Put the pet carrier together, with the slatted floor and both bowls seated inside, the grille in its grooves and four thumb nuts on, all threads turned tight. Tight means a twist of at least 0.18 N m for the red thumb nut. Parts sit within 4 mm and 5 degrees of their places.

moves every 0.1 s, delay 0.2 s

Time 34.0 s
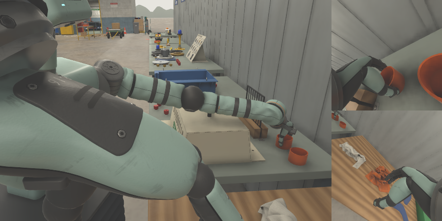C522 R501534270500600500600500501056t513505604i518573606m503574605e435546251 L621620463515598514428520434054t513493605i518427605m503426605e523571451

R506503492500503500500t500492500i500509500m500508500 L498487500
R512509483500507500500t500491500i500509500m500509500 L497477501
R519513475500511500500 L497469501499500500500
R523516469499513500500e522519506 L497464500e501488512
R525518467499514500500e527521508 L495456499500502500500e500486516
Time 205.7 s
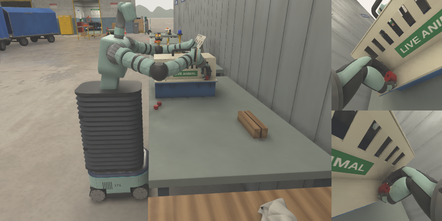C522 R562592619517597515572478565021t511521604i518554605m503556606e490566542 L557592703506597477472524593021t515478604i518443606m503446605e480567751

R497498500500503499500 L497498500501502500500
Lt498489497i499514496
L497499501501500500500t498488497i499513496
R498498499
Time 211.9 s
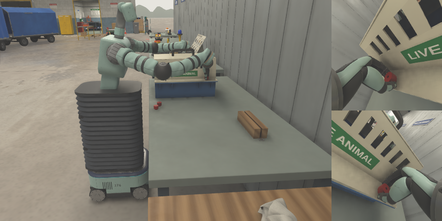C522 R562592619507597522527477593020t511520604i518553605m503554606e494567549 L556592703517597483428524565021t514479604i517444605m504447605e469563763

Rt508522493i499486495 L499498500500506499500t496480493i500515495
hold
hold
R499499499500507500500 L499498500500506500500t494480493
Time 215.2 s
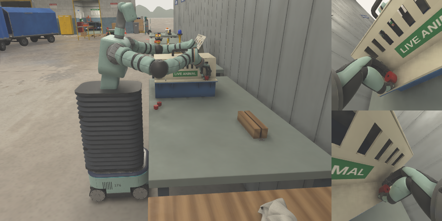C522 R561592620518597515573476564019t511522604i518551605m503555606e489562541 L557592703509597478465524590019t509477603i519444605m503448605e478566754

Rt507518495i499491497m501488495 Lt503485496i499514496m500503499
Rt503507498i500496499m500495498 Lt501493499i499506499m500501500
Rt500499500i500501500m499500500 Lt500501500i500499500m500499500
Rt500499500i500501500m500501500 Lm500499500
Rt500499500i500502500m500502500 Lt500501500i500499500m500498500
Rt500498500i500502500m500502500 Lt500502500i500498500m500498500
Rt501496500i500505500m500504499 Lt500504500i500496500m500495500
Rt501495500i499508500m500505499 Lt502505500m500491499
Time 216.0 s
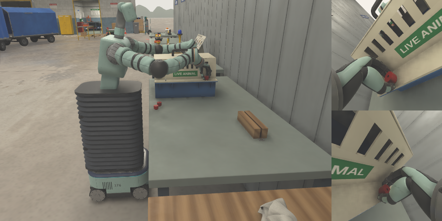C522 R561592620518597515573476564024t511519604i518554605m503558606e489562541 L556592703509597478465524590023t510480604i518442606m503445605e478566754

R498499500t501498500m500503499 Lm500494500
Rt501500500i500504500 Lt502501501i499499500
hold
R499498500 Lt501499501
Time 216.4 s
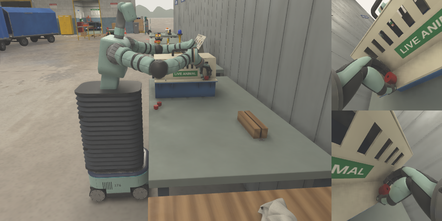C522 R561592620518597515573476564033t511515604i517561605m503562605e489562541 L556592703509597477465524591033t511484604i519438606m503438605e478566754

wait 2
R499488500500501500500 L499487500
R499477499 L499476500
R498471499 L498471500
R498468499 L498467500500500501500
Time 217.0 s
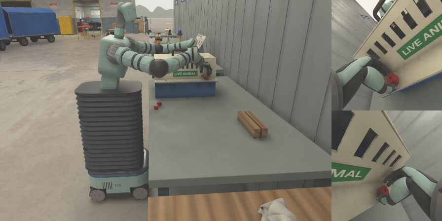C522 R561590620518597515574476563033t512516604i518562605m503562605e490561541 L557590703509597477465524590033t512484605i518438606m503438605e478565754

R499460499 L499459500
R498452498 L499451500
R494449492500501501500 L496447497500499500500
R488451485499503502500 L493447492501497500500
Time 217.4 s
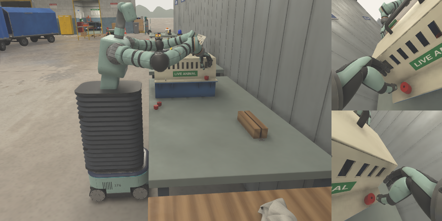C522 R561573619518597515574476563033t512516604i518562605m503562605e491554541 L557573703508597478465524591033t512483605i518438606m503438605e480558754

R482457476498505502500 L486452482502494500500
R477465468498506503500 L478460472503490501500
R474473463497506504500 L472472464504486502500
R472478460497507505500 L469481459505485503500
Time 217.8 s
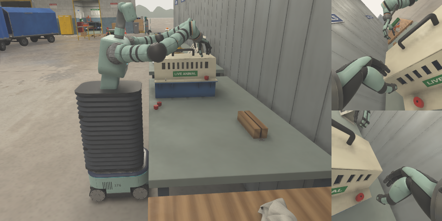C522 R556554611516598512578480559033t512516604i518562605m503562605e488541538 L553552697509598480458521588033t512483605i518438606m503438605e481545753

R472480459497508506500 L468487458505484503500
R472481459497507506500 L467489457504484503500
R472481459497507505500 L467490457503484504500
R472482460497508505500 L468490457503484505500
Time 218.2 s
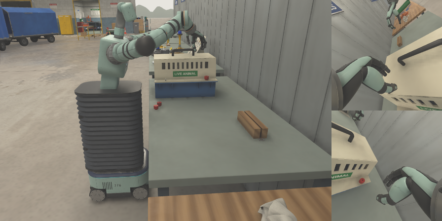C522 R545545595511599507584487552033t512516604i518562605m503562605e475533528 L542545682508599490440513579033t512483605i518438606m503438605e479535753

R472482460498508506500 L468490458503484505500
R473482462498507505500 L469490460503484504500
R478485470498505504500 L475491468502487504500
R485489479499504504500 L482494478502491503500
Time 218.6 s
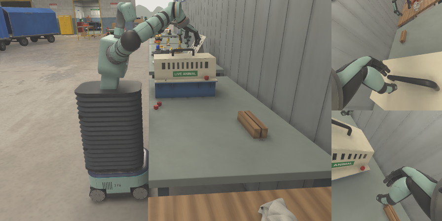C522 R532537574504600502591496541033t512516604i518562605m503562605e460526522 L527541660503600498420504559033t512483605i518438606m503438605e482521744

R492494490 L491497490
hold
R500498502499500500500 L499498502499500500500
hold
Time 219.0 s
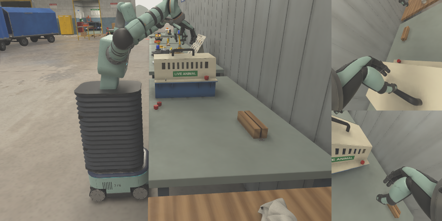C522 R527533566500600501593500537033t512516604i518562605m503562605e452524520 L521539651500600501413500550033t512483605i518438606m503438605e483512734

hold
B498495500
B493486500
B489477501
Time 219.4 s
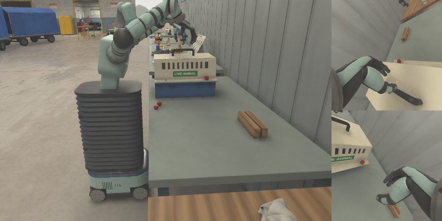C522 R527533566500600500593500537033t512516604i518562605m503562605e452524520 L521539651500600500413500550033t512483605i518438606m503438605e483512734

B485468501
L497498495 B480459500
R498500496 B477453500
B475448501
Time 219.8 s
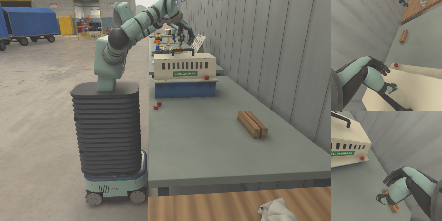C522 R523533555500600500593500537033t512516604i518562605m503562605e448524510 L516539640500600500413500550033t512483605i518438606m503438605e479511724

R499499500 B473444501
B472442500
B472441500
B472442501
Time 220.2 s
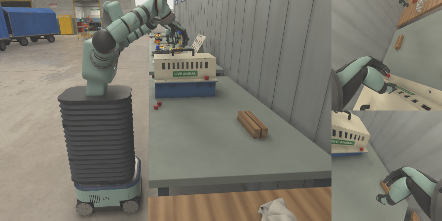C522 R513533530500600500593500537033t512516604i518562605m503562605e439524486 L506539615500600500413500550033t512483605i518438606m503438605e470512701

B474445501
B476449500
B478455500
B481462501
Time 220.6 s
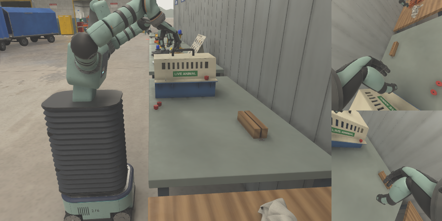C522 R503533503500600501593500537033t512516604i518562605m503562605e430524460 L496539588500600500413500550033t512483605i518438606m503438605e460512674

B486470501
B490479500
B494489500
hold
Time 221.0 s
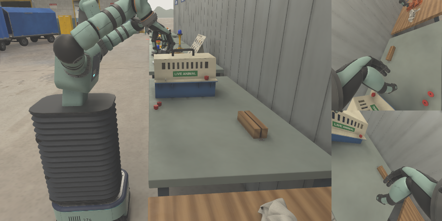C522 R497533487500600501593500537033t512516604i518562605m503562605e424524442 L490538572500600500413500549033t512483605i518438606m503438605e452512657

hold
hold
hold
hold
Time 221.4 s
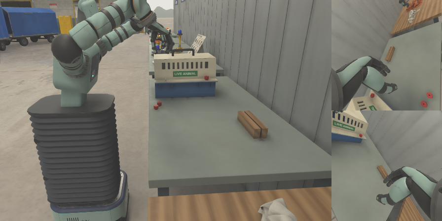C522 R497533487500600500593500537033t512516604i518562605m503562605e422524439 L490539572500600500413500549033t512483605i518438606m503438605e451512654

hold
hold
hold
L498512502t501501500i500499500m501499500
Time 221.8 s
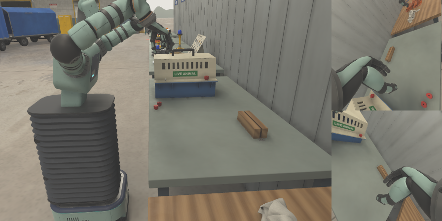C522 R496533485500600501593500537033t512516604i518562605m503562605e422524439 L489539571500600500413500550033t512483605i518438606m503438605e451512653

L496527501t501505500i500495500m501496500
L495539501m500496500
L495547501i500497500
L494550502
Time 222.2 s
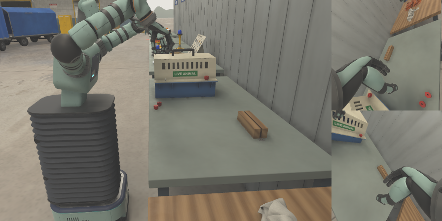C522 R496533486500600500593500537033t512516604i518562605m503562605e422524439 L489547571500600500413500549038t513486605i518435606m504435605e452514654

L494550502
L494550502
L494551501
L494551501
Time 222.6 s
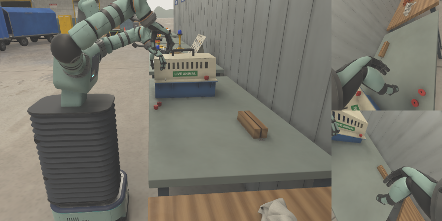C522 R496533486500600500593500537033t512516604i518562605m503562605e422524439 L487570572500600500413500549042t513488605i518434606m503434605e455526657

L494550501
L495550502
L494549502
L495545501
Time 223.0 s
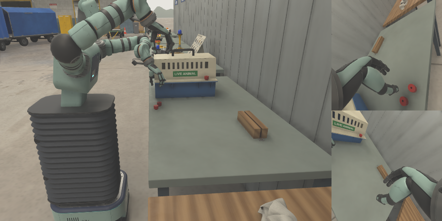C522 R496533486500600500593500537033t512516604i518562605m503562605e422524439 L485591572500600500413500549042t513488605i518434606m503434605e458540657

L496538501
L497531501
L499524501
L499512501
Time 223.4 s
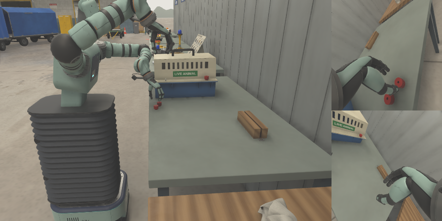C522 R496533486500600500593500537033t512516604i518562605m503562605e422524439 L483613572500600500413500549042t513488605i518434606m503434605e459555657

hold
hold
hold
hold
L500499501
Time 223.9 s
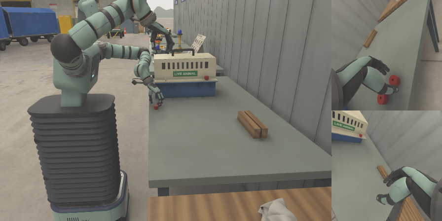C522 R496533486500600500593500537033t512516604i518562605m503562605e422524439 L483618572500600500413500549042t513488605i518434606m503434605e458560657

L500499502
hold
hold
hold
L499504500499500500500
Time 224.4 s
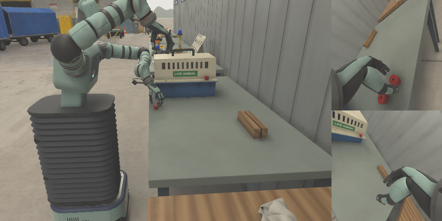C522 R496533486500600500593500537033t512516604i518562605m503562605e422524439 L483618572500600500413500549042t513488605i518434606m503434605e458560657

L499510499
L499513500
L499511501
L499506501
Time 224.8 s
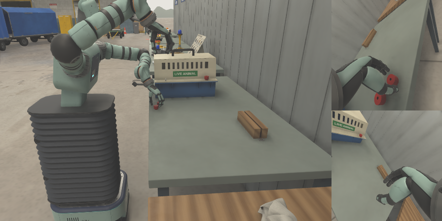C522 R496533486500600500593500537033t512516604i518562605m503562605e422524439 L483621572500600499413500549042t513488605i518434606m503434605e458562657

hold
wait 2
Lt500493500i500505500m500505500
hold
Li500506500m500505500
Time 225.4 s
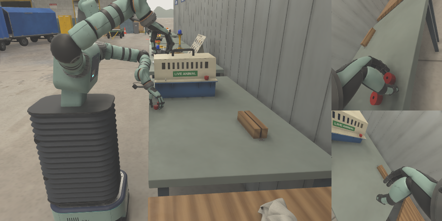C522 R496533486500600500593500537033t512516604i518562605m503562605e422524439 L483624572500600500413500549042t513488605i518434606m503434605e457565657

Lt500495500i500506500m500505500
Lt500495500i500506500m500505500
Lt500495500i500506500m500505500
Lm500505500
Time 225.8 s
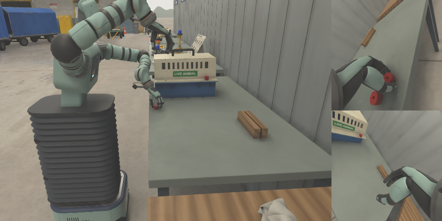C522 R496533486500600500593500537033t512516604i518562605m503562605e422524439 L483624572500600500413500549029t513481605i518440606m503440605e457565657

Lt500498499i500502499m500501499
Lt500493498i500505499m500501499
Lt501487497i500508498m500502499
Lt501484496i500510498m500504499
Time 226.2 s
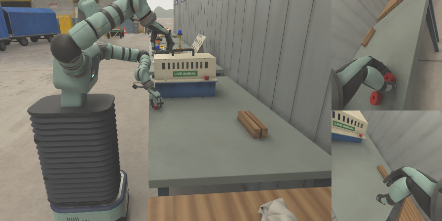C522 R496533486500600500593500537033t512516604i518562605m503562605e422524439 L483624572500600500413500549023t513480605i518444606m503444606e457565657

Li499510497
Lm501506498
hold
hold
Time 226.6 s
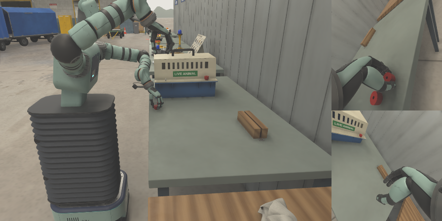C522 R496533486500600500593500537033t512516604i518562605m503562605e422524439 L483624572500600500413500549021t513478605i518445606m503443605e457565657

R498506511t501496500i500504500m500504500 L499488500
R497515523 L499476500
R497521533 L500469501
R497526539 L502464502
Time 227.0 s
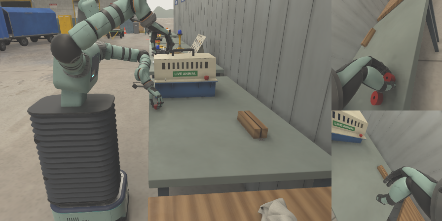C522 R496535487500600500593500537035t512516604i518563605m503563605e422524439 L483622572500600499413500549021t512478605i518445606m504444605e457564657

R497528541 L503457501
R496529542 L505449501
R496529542 L505446501
R496528541 L505446501
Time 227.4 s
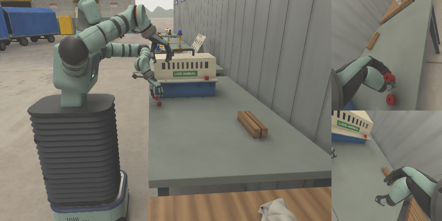C522 R495546503500600500593500537041t513513604i518566605m503566605e428526441 L484607572500600499413500549021t512478605i518445606m504444605e459553658

R496528541 L505446503500499500500t503485496
R497528542 L504446506
R497528542 L503449514500499500500
R496528542 L502453524500498500500
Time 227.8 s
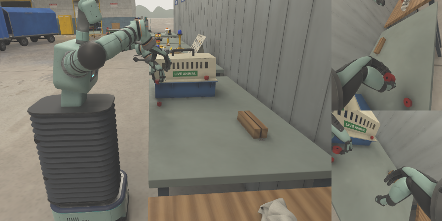C522 R493560521500600500593500537041t513512604i518566605m503566605e441531446 L487583572500600499413500549021t513478605i518445606m504444605e457536658

R496528542 L501461536500497500500
R497528541 L499469544500496500500
R497528541 L497476549501495500500
R496528541 L496480550501495500500
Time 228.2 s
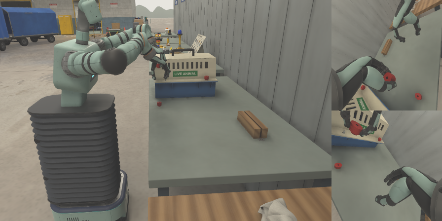C522 R492574540500600500593500537041t513512604i518566605m503566605e457538458 L488563582500600499411501546021t514478605i518445606m504444605e450525666

R496529541 L496481551500495500500
R497529540 L497481551501495500500
R497528540 L497481550501495500500
R496529540 L497481550501495501500
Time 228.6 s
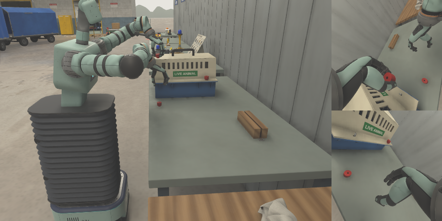C522 R490587558500600500593500537041t513512604i518566605m503566605e469546474 L486553604501600499408501540021t514478605i518445606m504444605e434522681

R496529540 L497481550501495501500
R497529538 L497481550501494500500
R497530529 L496481549501495500500
R497531519 L496481549501495500500t500485496m500504499
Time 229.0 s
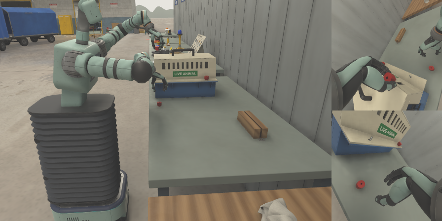C522 R488601576500600500593500537041t513512604i518566605m503566605e475555493 L484545627500600499406500533021t514478605i518445606m504444605e417521690

R498528508 L497481547501495500500
R500522501 L497481545501495500500
R500512498 L497485536500496500500
R499503498 L497489526500497500500
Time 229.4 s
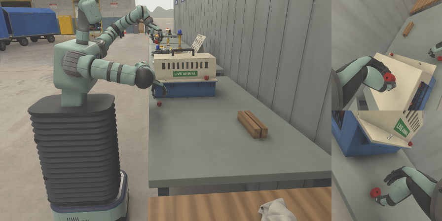C522 R487613586500600500593500537041t513512604i518566605m503566605e474565503 L483539647500600499404500526021t513478605i518445606m504444605e404522694

L498493513
hold
L499498498501500500500
hold
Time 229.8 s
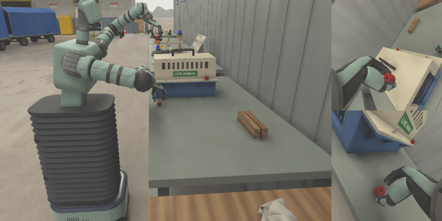C522 R487618586500600500593500537041t513512604i518566605m503566605e474568502 L481533661500600499402500521021t513478605i518445606m504444605e399522695

hold
L499499499
R500498499
R500498498 L499498499t503485496
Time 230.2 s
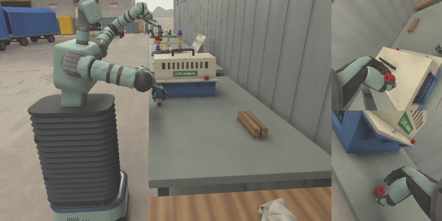C522 R487618586500600500593500537041t513512604i518566605m503566605e474568502 L481533662500600500402500521021t513478605i518445606m504444605e399522695

hold
hold
hold
R499505499
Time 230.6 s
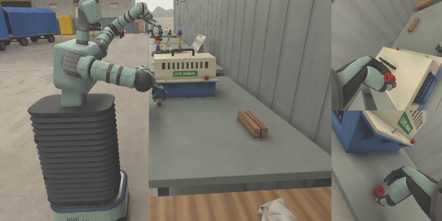C522 R487618586500600500593500537041t513512604i518566605m503566605e474568502 L481533662500600500402500521021t514478605i518445606m504444605e399522695

R500511499499500499500
R499512499
R499511499
R499506500
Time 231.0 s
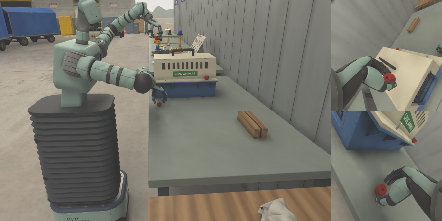C522 R488621586501600499593500537041t513512604i518566605m503566605e473569502 L481533662500600500402500521021t514478605i518445606m504444605e399522695

hold
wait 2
Rt500505500i500495500m500495500
Lt500485496
Rm500495500
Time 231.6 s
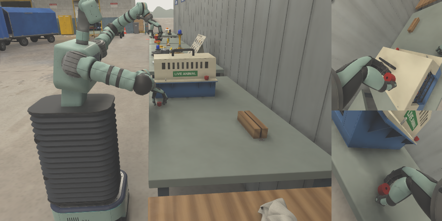C522 R488624586501600499593500537041t513512604i518566605m503566605e473572503 L481533662500600500402500521021t514478605i518445606m504444605e399522695

Rt500504500i500496500m500495500
Ri500496500m500495500
Rt500503500i500496500m500495500
Rt500503500i500496500m500495500
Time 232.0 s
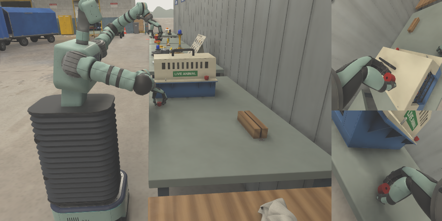C522 R488624586501600499593500537030t513517604i518561605m503560605e473572503 L481533662500600500402500521021t513478605i518445606m504444605e399522695

Rt500503500i500496500m500495500
Rt499499500i500496500m501500500
Ri500498500
Rt500506499m500497499
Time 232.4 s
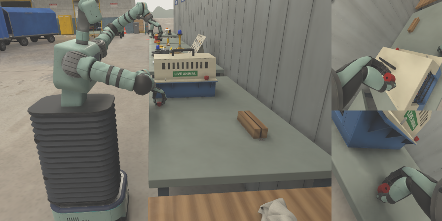C522 R488624586501600499593500537023t513520604i518556605m503555606e473571503 L481533662500600500402500521021t513478605i518445606m504444605e399522695

Rt501512498i500496499m500495499
Rt501509499i500497499m500496499
Rt501509498i499496498
Rm500496498
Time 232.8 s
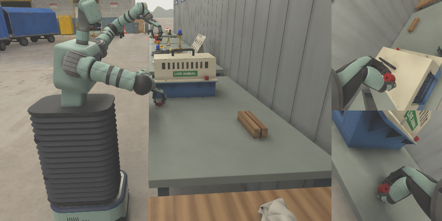C522 R488624586501600499593500537022t513520604i518555605m503555606e473571503 L481533662500600500402500521021t513478605i518445606m504444605e399522695

hold
hold
Ri500495499 Lt502485496
hold
